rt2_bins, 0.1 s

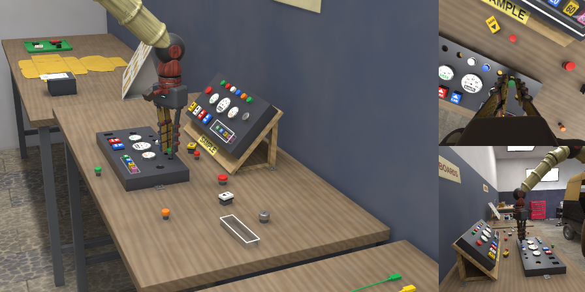R 671 -196 939, 0 0 -100, 15 -99 0, 17. Camera -248 -1361 1545, 64 67 -38, 73 -68 2

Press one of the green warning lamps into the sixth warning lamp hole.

0 128 128 126 128 128 128 255
